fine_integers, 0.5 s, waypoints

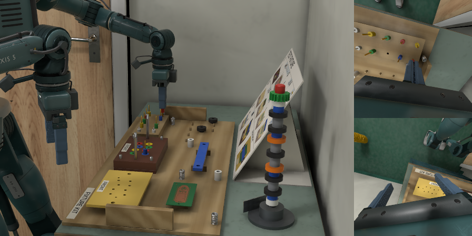R 301 -278 177, -1 0 -100, -50 87 1, 110. L 404 388 73, 0 0 -100, 1 100 0, 2. Base. Camera 668 -1205 557, -13 94 -31, 99 14 1
30131,-27774,17719,8025,-30295,-74,11000,40439,38830,7321,89,31398,60,160,0,0,0

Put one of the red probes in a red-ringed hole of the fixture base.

30124,-27781,17717,8025,-30296,-75,11000,39141,32173,12130,3327,31174,56,88,-14,23,0
